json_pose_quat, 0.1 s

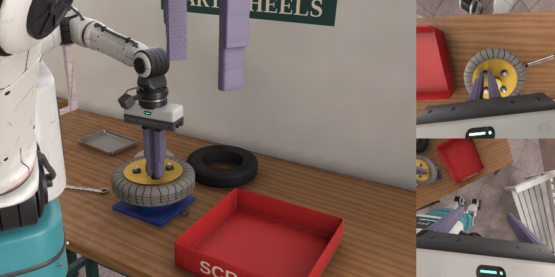R 280 -277 492, 0 0 -100, 0 -100 0, 128. L 391 197 117, 0 0 -100, -62 78 0, 12. Base. Camera 53 -747 620, 41 82 -39, 90 -44 1
{"right": {"position": [0.280, -0.277, 0.492], "rotation": [0.000, -1.000, 0.001, 0.000], "gripper": 0.128}, "left": {"position": [0.391, 0.197, 0.117], "rotation": [0.002, -0.329, 0.944, 0.001], "gripper": 0.012}, "base": [0.000, 0.000, 0.000]}

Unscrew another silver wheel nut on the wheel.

{"left": {"position": [0.390, 0.196, 0.117], "rotation": [0.002, -0.553, 0.833, 0.001], "gripper": 0.000}}
